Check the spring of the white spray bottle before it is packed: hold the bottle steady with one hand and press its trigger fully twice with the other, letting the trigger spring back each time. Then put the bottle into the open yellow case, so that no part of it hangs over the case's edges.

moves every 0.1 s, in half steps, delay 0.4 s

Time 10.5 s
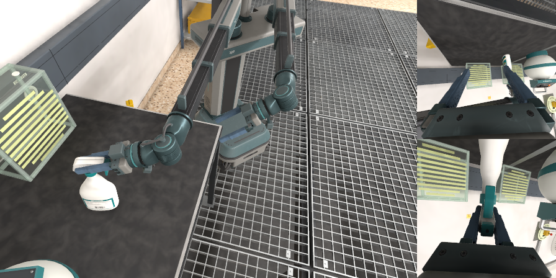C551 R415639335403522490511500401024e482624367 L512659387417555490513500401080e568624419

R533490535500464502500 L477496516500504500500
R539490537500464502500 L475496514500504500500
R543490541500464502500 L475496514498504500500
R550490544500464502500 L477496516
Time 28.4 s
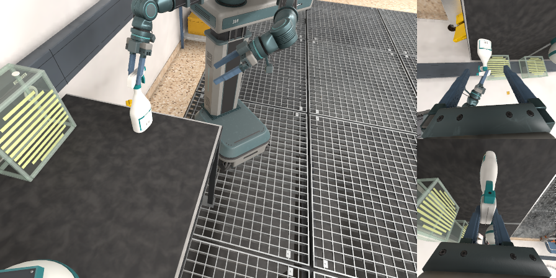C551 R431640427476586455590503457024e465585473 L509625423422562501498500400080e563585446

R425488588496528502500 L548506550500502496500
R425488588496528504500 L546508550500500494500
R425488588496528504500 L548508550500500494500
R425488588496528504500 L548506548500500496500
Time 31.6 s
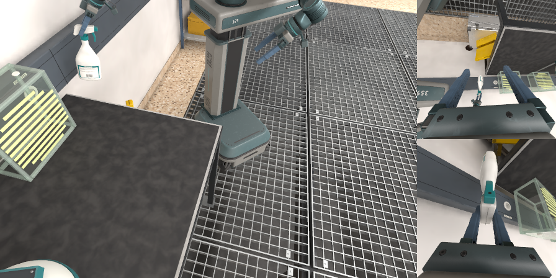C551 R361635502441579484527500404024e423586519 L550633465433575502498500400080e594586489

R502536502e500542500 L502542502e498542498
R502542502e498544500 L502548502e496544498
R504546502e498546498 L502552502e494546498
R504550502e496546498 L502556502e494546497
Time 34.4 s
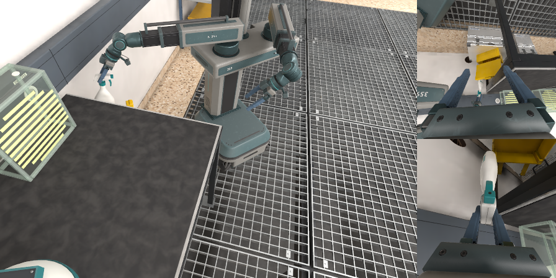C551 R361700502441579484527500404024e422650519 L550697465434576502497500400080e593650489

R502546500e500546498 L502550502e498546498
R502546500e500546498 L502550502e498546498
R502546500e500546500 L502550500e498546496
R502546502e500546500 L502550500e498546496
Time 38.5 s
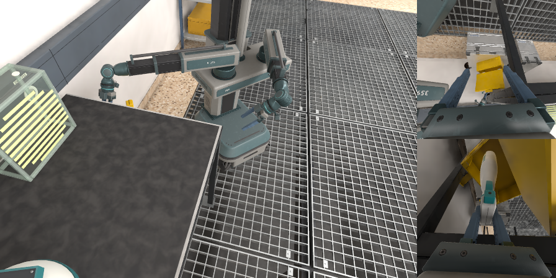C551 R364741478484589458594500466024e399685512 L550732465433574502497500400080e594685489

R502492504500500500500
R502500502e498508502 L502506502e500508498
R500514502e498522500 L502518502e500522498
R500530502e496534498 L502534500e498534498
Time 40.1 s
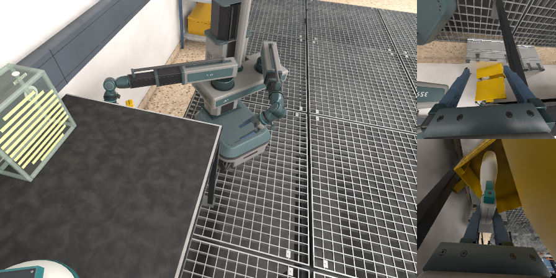C551 R364764478487590458596500471024e397709511 L550755465435576502497500400080e593709489

Le500500496
hold
hold
hold
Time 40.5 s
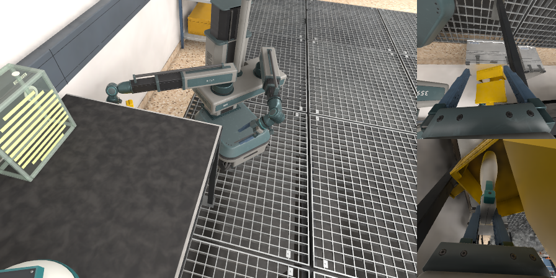C551 R364772478487589457596500471024e397715512 L550762465433574502498500400080e594715489

R502498502e498506502 L500502502e500506498
R502502502e498510502 L500508502e500510498
R500502502e498512498 Le500512498
R500498502e498506498 L502502500
Re498504498
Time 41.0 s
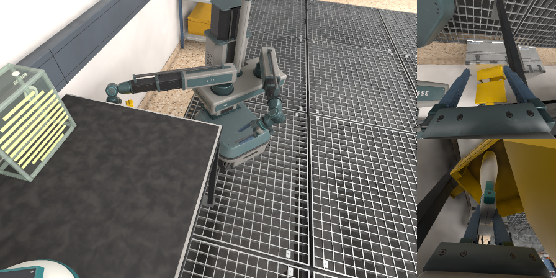C551 R364771478487589457596500471024e397715512 L551762465433575502498500400080e594715489

hold
hold
R502502500500500500540
R502502500500500500540
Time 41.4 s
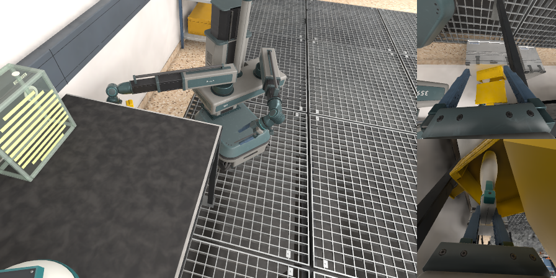C551 R364772478487589457596500471024e397716512 L551763465433575502498500400080e594716489

R500502502500500500540
R500502502500500500540
R500498500500500500540
R502498500500500500528
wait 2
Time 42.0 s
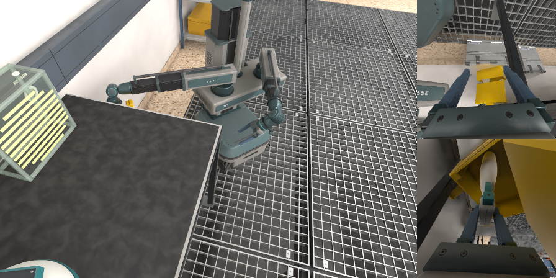C551 R364773478487589457596500471038e397716511 L551763465433574502497500400080e594716489

hold
hold
hold
hold
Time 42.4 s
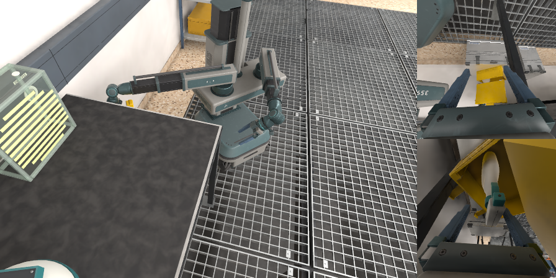C551 R364773478487590457596500471080e397716511 L551763465433574502497500400080e594716489

hold
hold
hold
R500494500 L500496500
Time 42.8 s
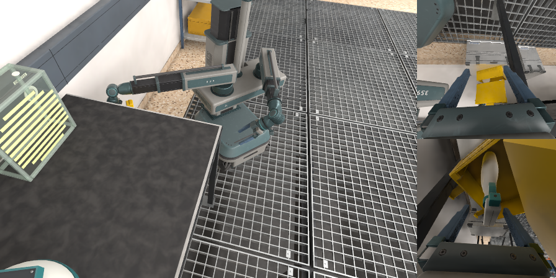C551 R364773478487590457596500471080e397716511 L551763465433574502497500400080e594716489

R500484500e498488500 L500486500e500488498
R500470500e498472500 L500470502e500472498
R502454502e498460502 L502454502e502460498
R502442502e500454506 L502444500e504454498
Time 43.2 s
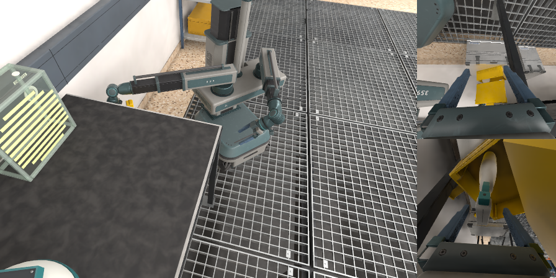C551 R364773478487590457596500471080e397716511 L551763465433574502497500400080e594716489

R500436502e501454508 L502438500e506454498
R500438500e500454504 L500440502e504454498
R502440500e498454502 L500442502e502454498
R502442500e498454500 L500444500e500454498
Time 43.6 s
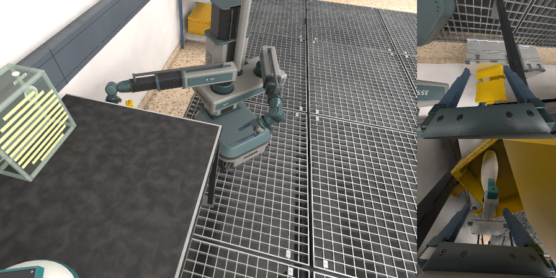C551 R364768478487589457596500471080e397712511 L550758465433574502498500400080e594712489

R500442500e498454500 L500446500e500454498
R500442500e498454500 L500446500e500454498
R502442500e498454500 L500446502e500454498
R502448502e498454496 L502452502e498454498
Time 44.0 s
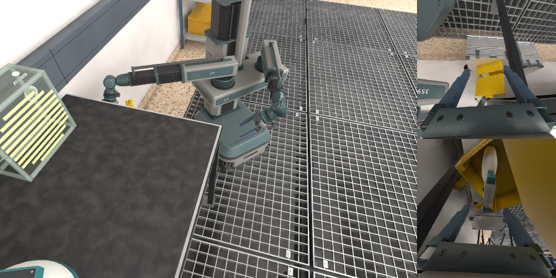C551 R364756478486589456596500471080e398699512 L551746465432573502498500400080e595699489

R502462502e495462492 L502464502e496462498
R500480500
hold
hold
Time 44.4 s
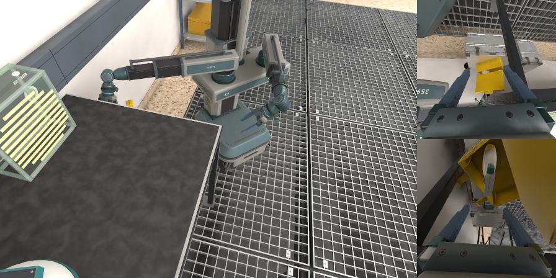C551 R364746478486589456596500471080e398689512 L550736465432573502497500400080e594689489

hold
hold
hold
hold
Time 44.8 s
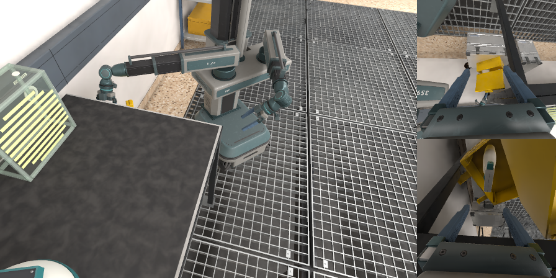C551 R364743478487589457596500471080e397686511 L550733465433574502497500400080e594686489

hold
hold
hold
hold
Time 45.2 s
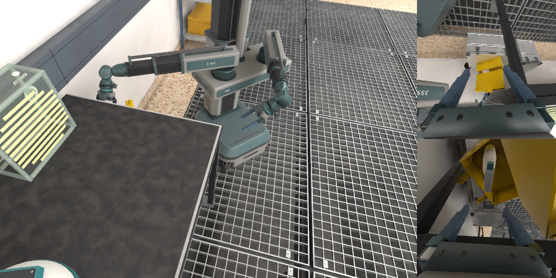C551 R364743478487589457596500471080e397687511 L550733465433574502497500400080e594687489

hold
hold
hold
hold
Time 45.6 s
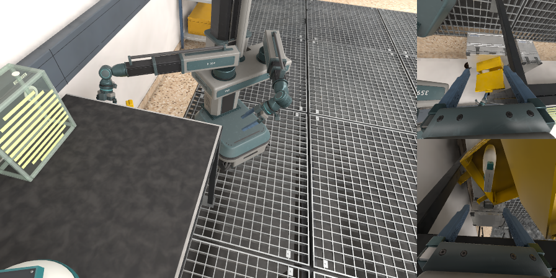C551 R364743478487589457596500471080e397687511 L551733465433574502497500400080e594687489

done
